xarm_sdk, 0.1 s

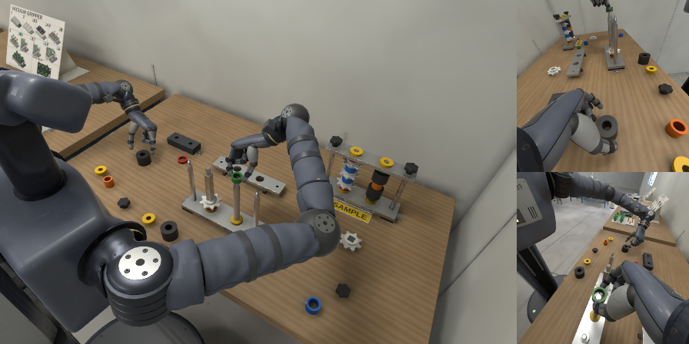R 456 -78 219, -48 -9 -87, -15 99 -1, 16, tips 15 24 124, 15 66 125, 7 45 63, -10 43 56, -22 42 51. L 443 384 63, -45 -20 -87, -41 91 0, 47, tips 15 -4 124, 15 -89 126, 6 -44 74, -10 -40 66, -22 -39 59. Camera -29 -520 849, 58 44 -69, 64 -77 4
right.set_servo_cartesian([455.7, -77.6, 219.2, -179.2, -29.2, -171.5])
right.set_gripper_position(140)
right.move_thumb(14.5, 24.3, 124.3)
right.move_index(14.9, 65.6, 125.1)
right.move_middle(6.7, 44.6, 62.8)
right.move_ring(-9.8, 42.7, 56.0)
right.move_little(-22.0, 41.8, 51.2)
left.set_servo_cartesian([443.0, 383.5, 62.9, 179.9, -29.1, -156.0])
left.set_gripper_position(414)
left.move_thumb(14.6, -4.4, 124.5)
left.move_index(14.7, -88.8, 125.6)
left.move_middle(6.4, -43.5, 74.3)
left.move_ring(-9.8, -40.4, 65.9)
left.move_little(-21.6, -39.4, 59.1)

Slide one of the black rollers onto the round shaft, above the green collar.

right.set_servo_cartesian([456.1, -78.5, 197.0, -178.9, -29.2, -171.7])
right.set_gripper_position(3)
right.move_thumb(15.9, 34.4, 122.2)
right.move_index(16.2, 56.1, 122.8)
right.move_middle(6.7, 44.7, 62.8)
right.move_ring(-9.9, 42.2, 56.5)
right.move_little(-21.7, 41.8, 51.2)
left.set_servo_cartesian([443.5, 382.7, 40.7, 180.0, -28.6, -156.1])
left.set_gripper_position(287)
left.move_thumb(14.6, -15.4, 124.5)
left.move_index(14.7, -77.8, 125.6)
left.move_middle(6.4, -43.5, 74.4)
left.move_ring(-9.8, -40.4, 66.0)
left.move_little(-21.4, -39.4, 58.4)
